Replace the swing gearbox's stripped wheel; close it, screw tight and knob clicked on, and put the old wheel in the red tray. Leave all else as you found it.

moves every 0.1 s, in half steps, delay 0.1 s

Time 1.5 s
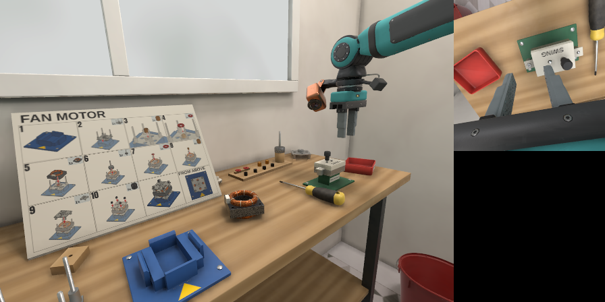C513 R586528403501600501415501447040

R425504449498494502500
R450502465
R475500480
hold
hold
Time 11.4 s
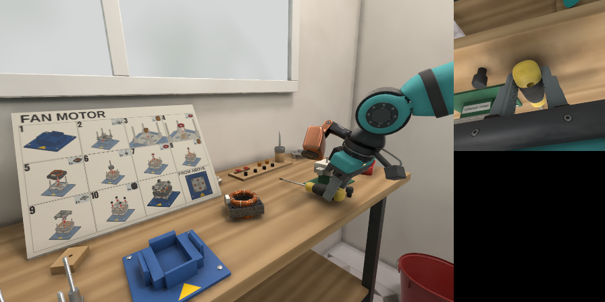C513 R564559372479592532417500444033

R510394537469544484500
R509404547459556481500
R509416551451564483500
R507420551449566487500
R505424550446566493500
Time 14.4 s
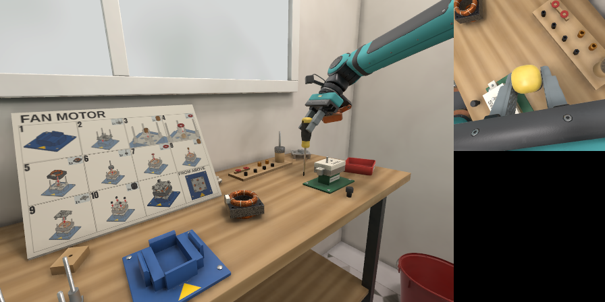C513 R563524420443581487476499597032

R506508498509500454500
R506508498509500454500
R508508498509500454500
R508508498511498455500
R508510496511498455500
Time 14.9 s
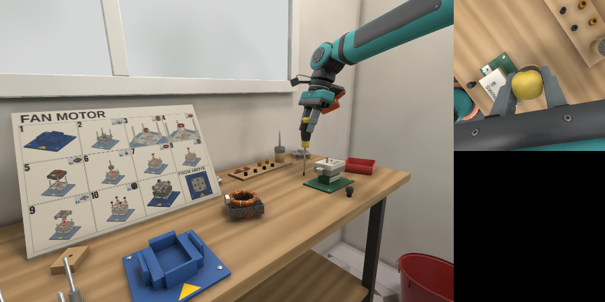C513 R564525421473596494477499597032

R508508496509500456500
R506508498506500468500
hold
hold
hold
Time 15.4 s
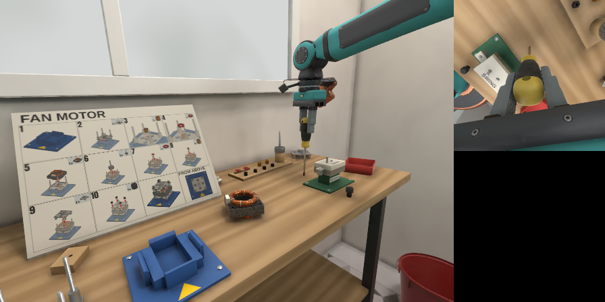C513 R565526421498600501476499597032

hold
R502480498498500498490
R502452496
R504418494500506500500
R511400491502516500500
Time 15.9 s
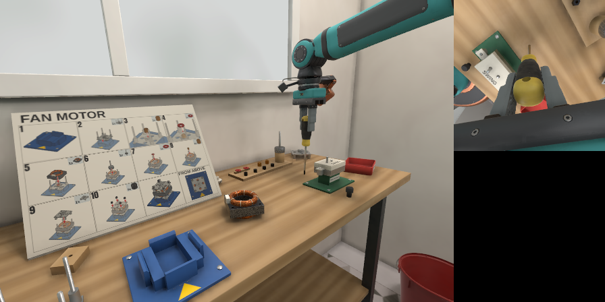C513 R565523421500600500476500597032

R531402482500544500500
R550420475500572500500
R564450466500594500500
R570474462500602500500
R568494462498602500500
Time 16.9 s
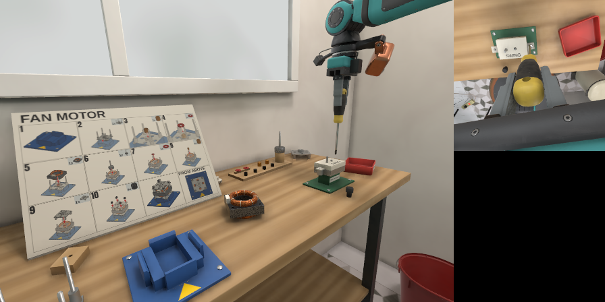C513 R586505410500600500577500564032

R502500498500504500500
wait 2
R500496498
hold
R500496496
R502494496
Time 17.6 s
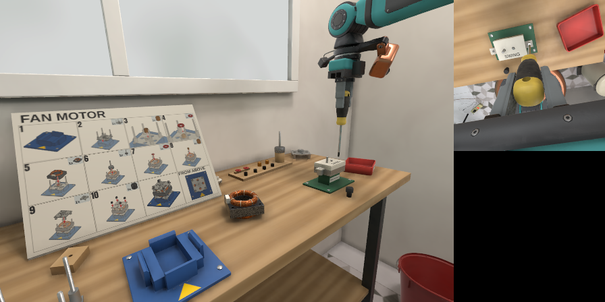C513 R587506409500600500581500559032

hold
hold
R500498498
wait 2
R502506498
R502514498
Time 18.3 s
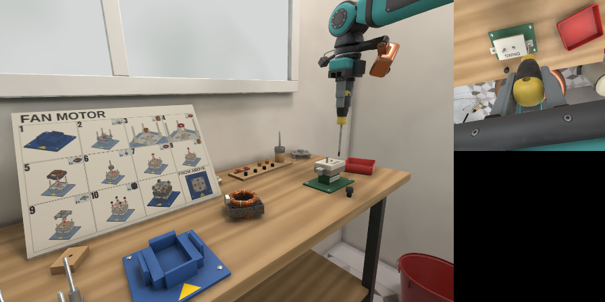C513 R588506409500600500581500559032

R502518498
R502516498
R500512498
R500510498
hold
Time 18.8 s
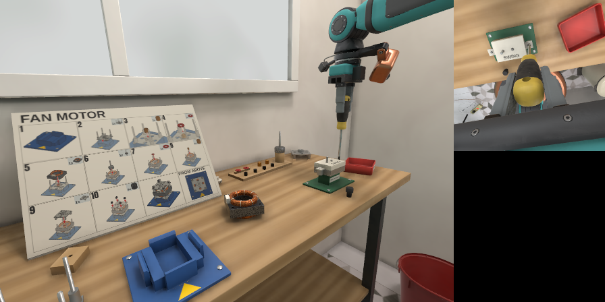C513 R588510409500600500581500559032

hold
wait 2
R502502500500456500500
R502502500500412500500
R504502502500380500500
R502502502500374500500
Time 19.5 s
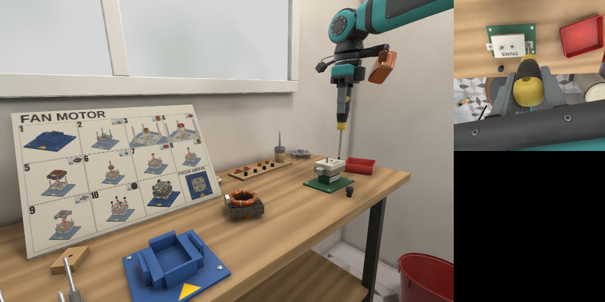C513 R588510409500600500564500577032

R502502502500372500500
R500502502502370500500
R500502500502370500500
R500502502502368500500
R498502502500368500500
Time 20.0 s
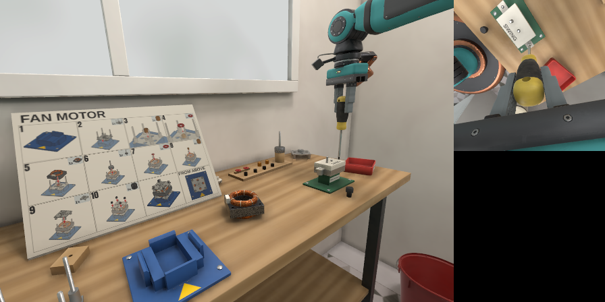C513 R588510410500600500469501595032

R498502502500368500500
R498502500500368502500
R498502498500368502500
R498502498500368502500
R496502498500368502500
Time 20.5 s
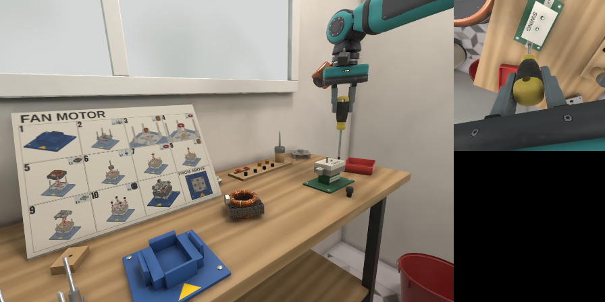C513 R587510410501600500402501521032

R498502498500368502500
R498502496500368502500
R498502496500368502500
R498502496500368500500
R498502496498368500500
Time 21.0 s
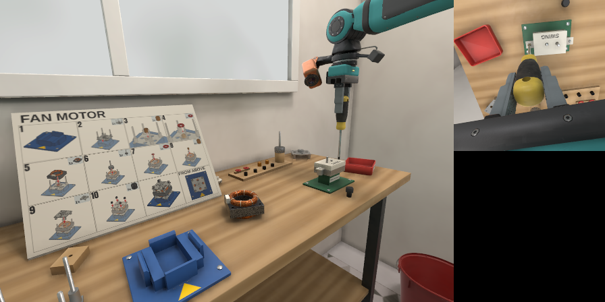C513 R587510410500600501433501426032

R500502496498368500500
R500502494498368500500
R502502494500368500500
R502502494500368500500
R502502496498368500500
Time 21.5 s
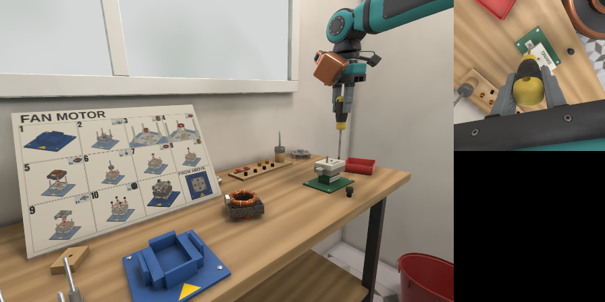C513 R586510409500600501531501405032

R502502496498370498500
R502502496500372498500
R504502496500374500500
R504502498500376500500
R504502498500402500500
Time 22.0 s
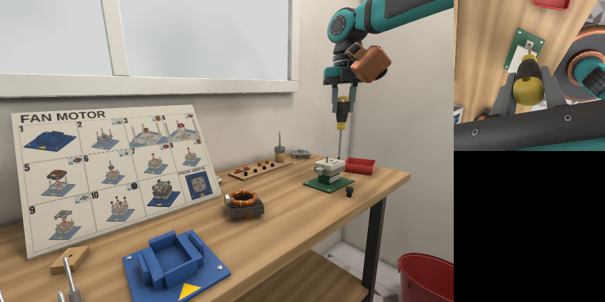C513 R587510409500600500597500478032

R502502498500446500500
hold
R500502498500496500500
hold
hold
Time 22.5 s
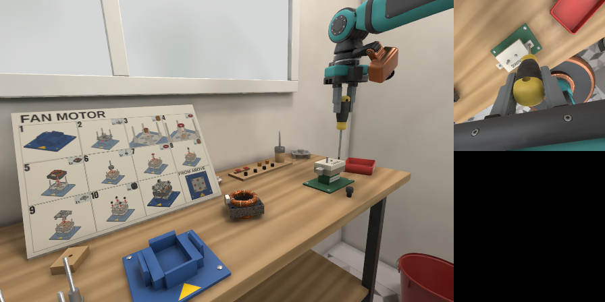C513 R587510409500600500598500521032

hold
R500496498
R500492498500508500500
R500490498500546500500
R498492498500590500500
R498496500500618500500
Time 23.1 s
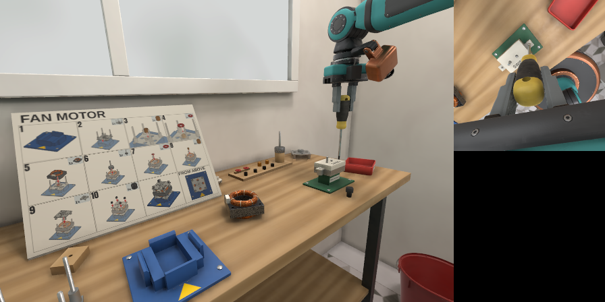C513 R587509409500600500600500505032

R496498500500626500500
R498498502500628502500
R498496500500630502500
R500496502500630500500
R500498502500628500500
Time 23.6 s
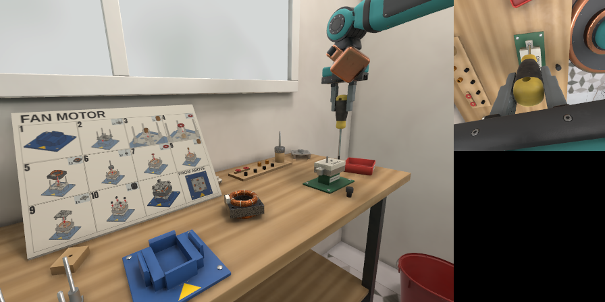C513 R586509409500600500557500418032

R500498502502628500500
R502498502502628500500
R502496500502628500500
R504498500500628500500
R504498500500630500500
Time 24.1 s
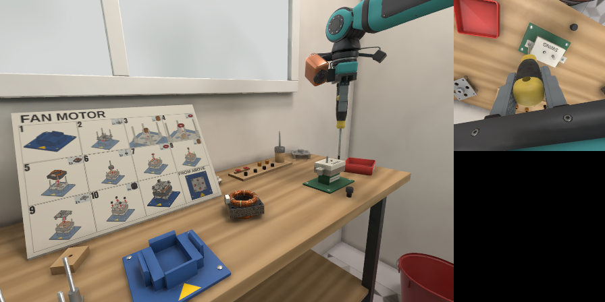C513 R586509410500600500459500409032

R504498500502630500500
R504498500502630500500
R504496498502628500500
R504496498500628500500
R504498496500628500500
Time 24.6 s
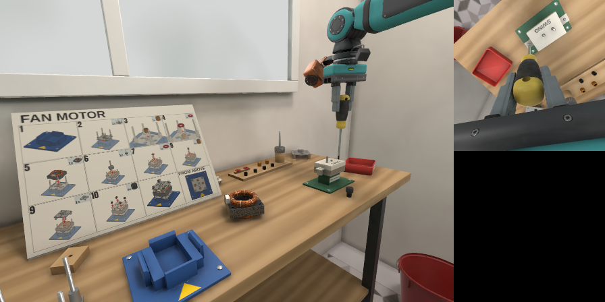C513 R587509410500600500401500489032

R504498496500628500500
R504498496500628498500
R502496496500630498500
R502498496500630500500
R502498494500624500500
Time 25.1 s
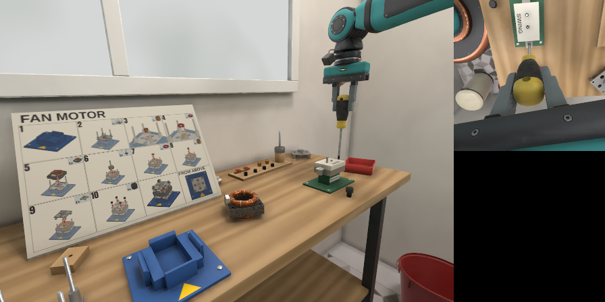C513 R588509410500600500439500579032

R502502494500586500500
R500508496500538498500
R500508500500470498500
R500502502500416500500
R500502502500382500500
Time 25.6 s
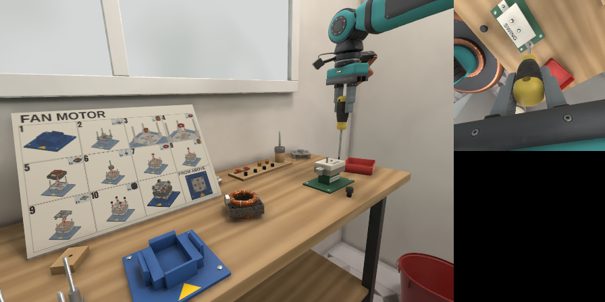C513 R588510409500600500470500595032

R500502502500372500500
R498502500500370500500
R498502500500370500500
R498502500500368500500
R498502500500368502500
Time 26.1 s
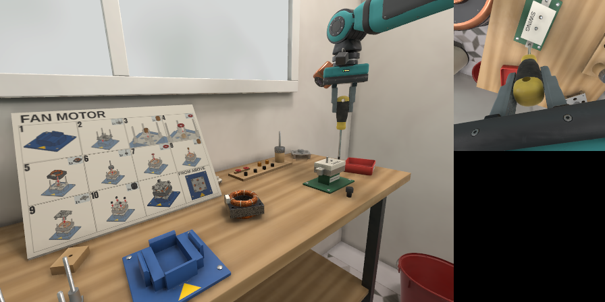C513 R587510410501600500403501526032

R498502500498368502500
R498502498498370502500
R498502496500370500500
R498502496500370502500
R498502496500368500500
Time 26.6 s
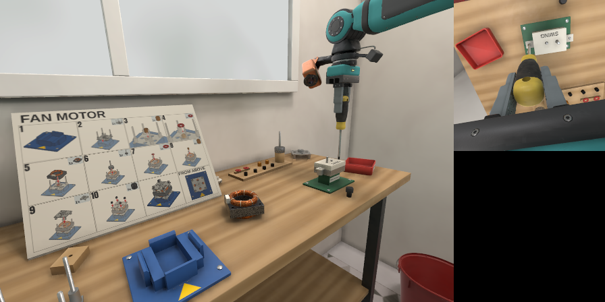C513 R587510410501600500428501430032

R498502496498368500500
R500502496498368500500
R502502494498370500500
R502502494500370500500
R502502494500370500500
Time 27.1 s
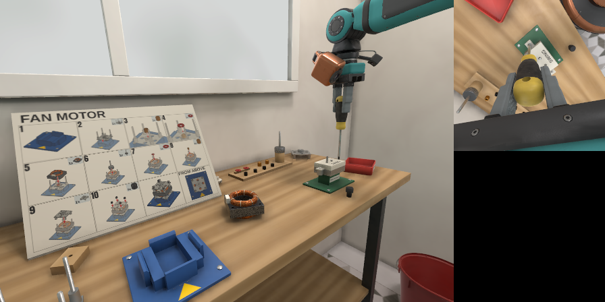C513 R586510409500600500523500403032

R502502496498370500500
R502502496498370500500
R504502496498368500500
R504502496500368500500
R504502498500372500500
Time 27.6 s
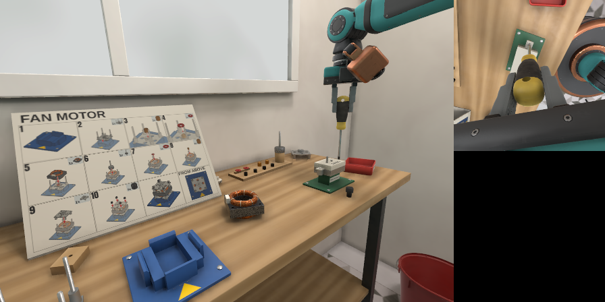C513 R587510409500600500595500470032

R502502498500406500500
R502502498500450500500
hold
hold
hold
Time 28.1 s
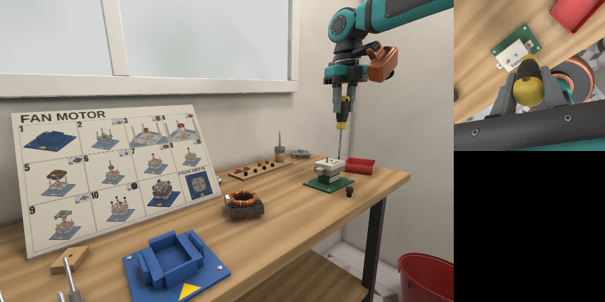C513 R587510409500600500598500521032

R500496498
R500492498500508500500
R500490498500546500500
R498492498500588500500
R498496500500618500500
R498498500500626502500
R498498502500628502500
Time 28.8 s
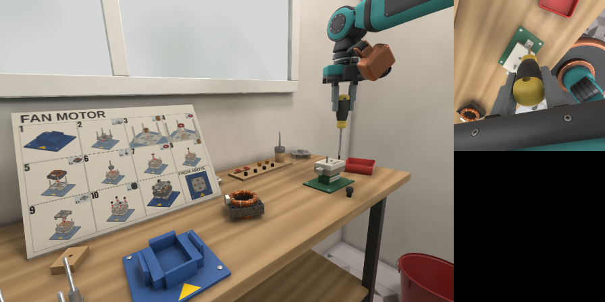C513 R587509409501600500597499476032

R498496502500628502500
R500498502500630500500
R500498502500630500500
R502498500502630500500
R502496502502628500500
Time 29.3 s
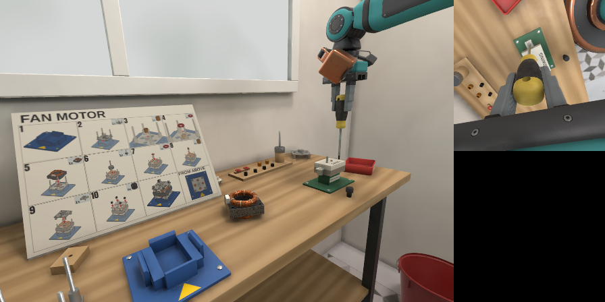C513 R586509409500600499529499404032

R502496500502628500500
R502498502500628500500
R504498500500628500500
R504498500500628500500
R504496498502630500500
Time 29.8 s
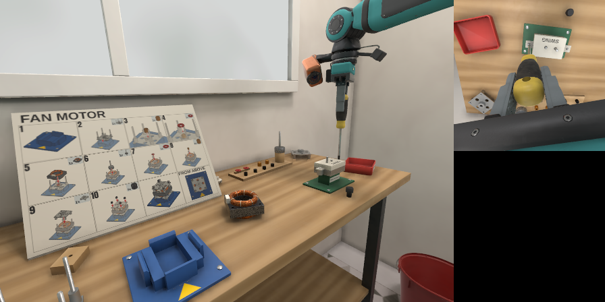C513 R587509410500600499433500426032

R504496498502630500500
R504498498502630500500
R504498498500628500500
R504498496500628500500
R504498496500628498500
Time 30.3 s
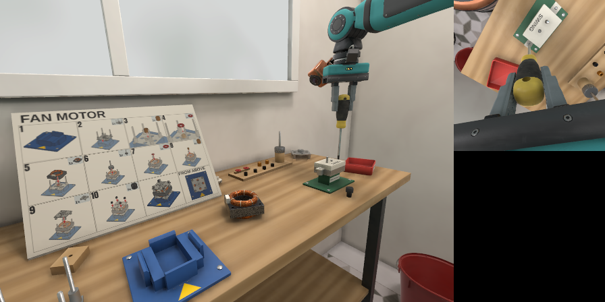C513 R588509410499600500402499519032

R504498494500628498500
R502498494500628500500
R500498494500624500500
R500502496500588500500
R500506498498538500500
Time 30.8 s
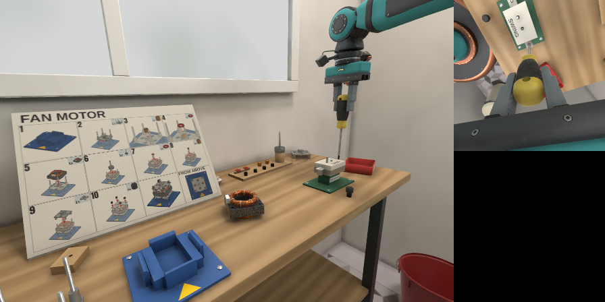C513 R588509409500600500465499594032

R500506500498470500500
R500502500500416500500
R500502502500382500500
R500502502500372500500
R498502502500370500500
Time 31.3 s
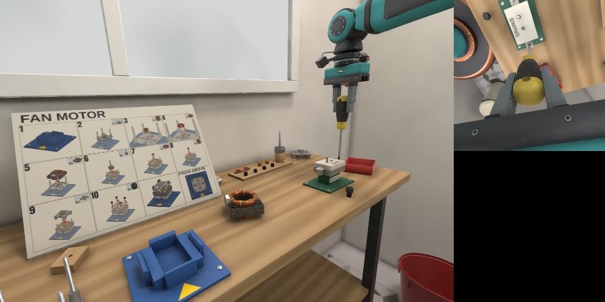C513 R588510410500600500444500583032

R498502500500370500500
R498502500500368502500
R498502500500368502500
R498502498500368502500
R498502498500370502500
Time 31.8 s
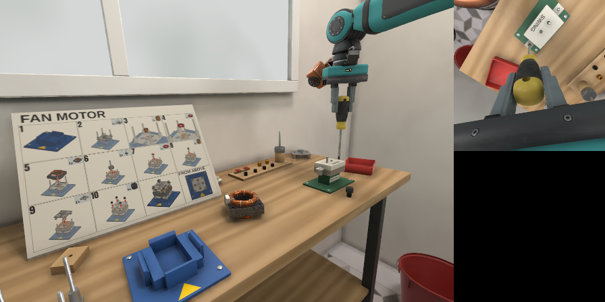C513 R587510410501600500400501495032

R498502496500370502500
R498502496500370500500
R498502496500368500500
R498502496498368500500
R500502496498370500500
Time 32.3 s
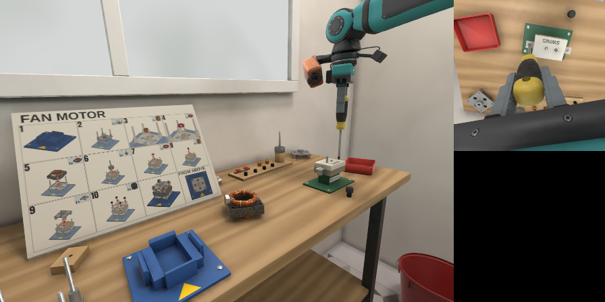C513 R587510410501600500453501412032

R500502494498370500500
R502502494500370502500
R502502494498368500500
R502502496498368500500
R502502496498370500500
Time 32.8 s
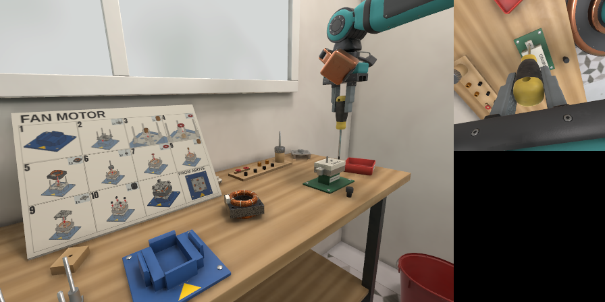C513 R587510409500600500552500414032

R504502496500370500500
R504502496500370500500
R504502496500372500500
R504502498500406500500
R502502498500450500500
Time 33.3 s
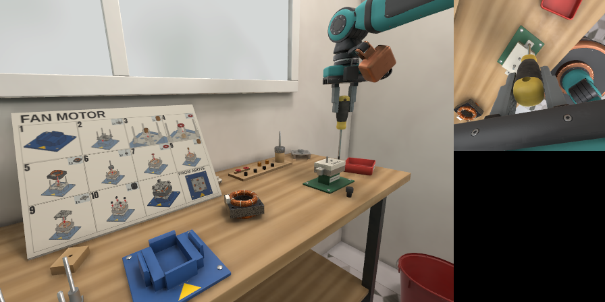C513 R587510409500600500600500500032

hold
hold
hold
R500496498
R500492498500506500500
R500490498500544500500
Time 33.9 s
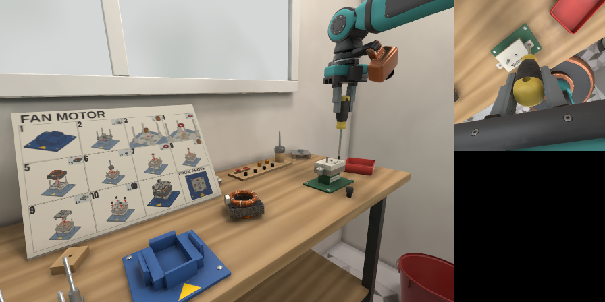C513 R587510409500600500598500521032

R500492498500588500500
R498496500500620500500
R498498500500628502500
R498498502500628502500
R498496502500628502500
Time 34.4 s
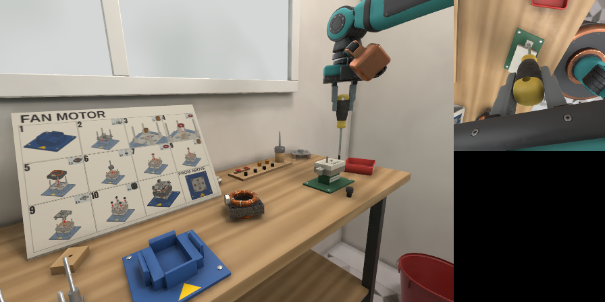C513 R587509409501600500590499457032

R498498502500628500500
R500498502500630500500
R502498500502630500500
R502496500502628500500
R502496500502628500500
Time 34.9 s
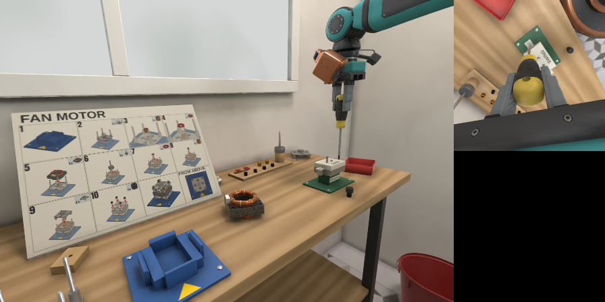C513 R586509410500600499509499400032

R502498502500628500500
R504498502500630500500
R504498500500630500500
R504496498502628500500
R504496498502628500500
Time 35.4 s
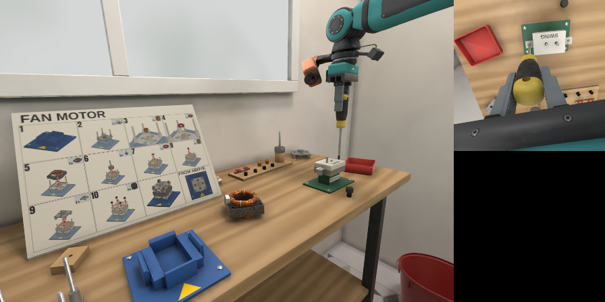C513 R587509410500600499419500441032

R504498498502628500500
R504498498500630500500
R504498496500628498500
R504498496500628498500
R504498494500628500500
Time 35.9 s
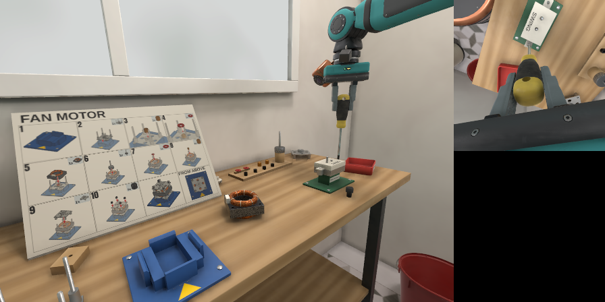C513 R588509410500600500408500539032

R502498494500630500500
R502498494500624500500
R500502496500588498500
R500506498500538500500
R500506500500470500500
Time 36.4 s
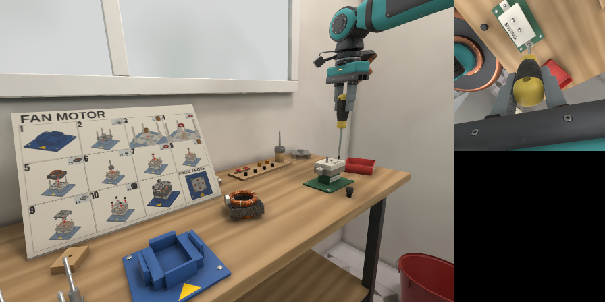C513 R588509409500600500479500598032

R500504502500416500500
R500502502500382500500
R500502502500372500500
R498502500500370500500
R498502500500368500500
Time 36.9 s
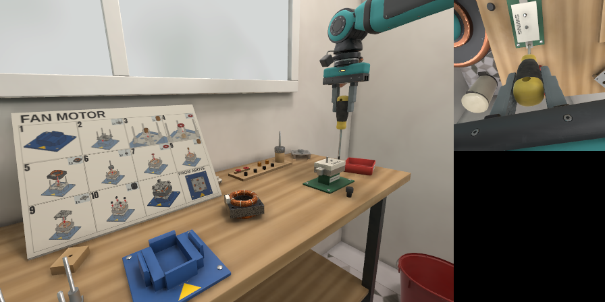C513 R588510410500600500429500570032

R498502500500368500500
R498502500500368502500
R498502498500370502500
R498502498500370500500
R498502496500370500500
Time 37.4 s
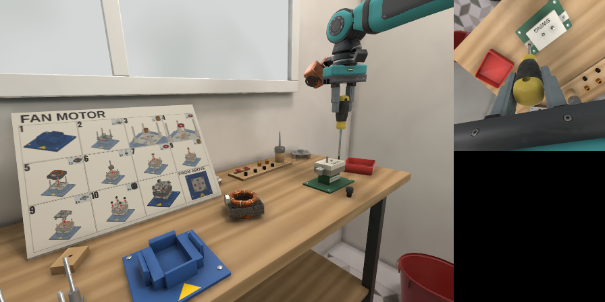C513 R587510410500600500403500474032

R498502496500370500500
R498502496500370502500
R500502496498368500500
R500502496498368500500
R500502496498368500500
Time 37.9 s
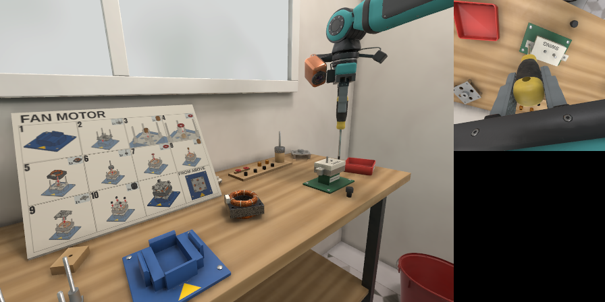C513 R586510410500600500472500404032

R500502494500370500500
R502502494500370500500
R502502494500370500500
R504502496498370500500
R504502496498368500500
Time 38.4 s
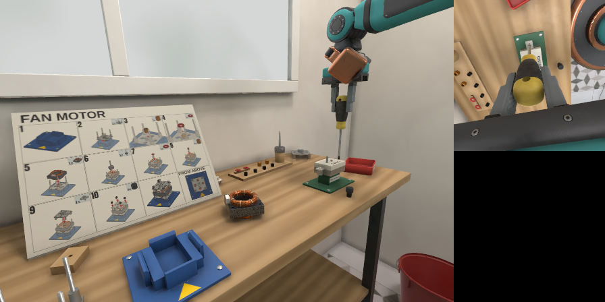C513 R587509409500600500568500427032

R504502496500368500500
R504502496500372500500
R502502498500406500500
hold
R500502498500484500500
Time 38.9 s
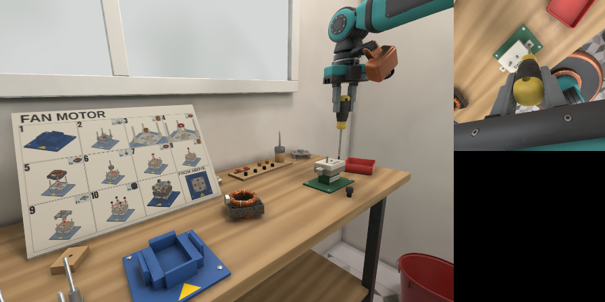C513 R587509409500600500599500515032

hold
hold
R502496498
R500492498500508500500
R500490498500546500500
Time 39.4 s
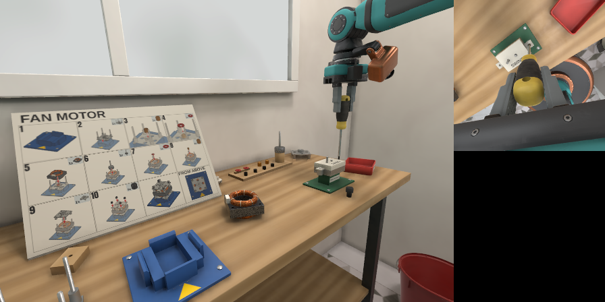C513 R587509409500600500598500521032

R498492498500590500500
R498496500500618500500
R498498502500626502500
R498498502500628502500
R498498502500630502500
